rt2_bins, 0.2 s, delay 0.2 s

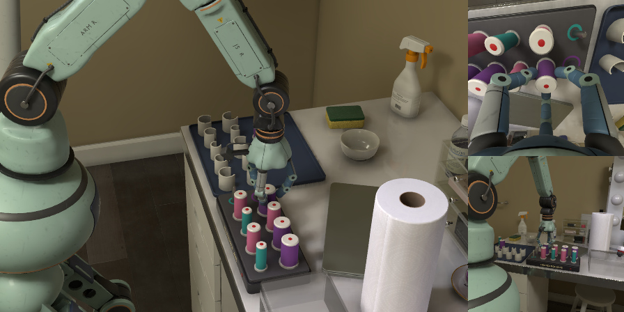R 431 -101 90, -1 0 -100, 55 84 0, 33, tips 0 -24 147, 22 12 147, -21 13 146. Base. Camera 88 -1325 1101, 17 79 -58, 98 -22 0

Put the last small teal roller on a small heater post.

0 133 142 154 128 128 128 182 128 132 128 125 127 128 131 126 128 128 128 128
